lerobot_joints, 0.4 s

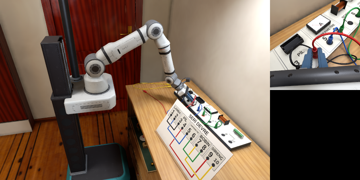R joints -3 57 104 50 -36 -19, 715 -63 71, 64 -41 -64, -54 -84 0, 12. Torso joints 574. Base. Camera 85 -1037 817, 18 83 -53, 98 -20 2
{"j1.pos": -3.2, "j2.pos": 56.5, "j3.pos": 104.3, "j4.pos": 50.0, "j5.pos": -35.7, "j6.pos": -19.4, "grip.pos": 11, "t1.pos": 573.6, "forward.pos": 0.0, "left.pos": 0.0, "turn_left.pos": 0.0}

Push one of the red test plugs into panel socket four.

{"j1.pos": -3.2, "j2.pos": 57.2, "j3.pos": 104.0, "j4.pos": 49.6, "j5.pos": -35.9, "j6.pos": -19.0, "grip.pos": 0, "t1.pos": 573.6, "forward.pos": 0.2, "left.pos": 0.0, "turn_left.pos": 0.0}
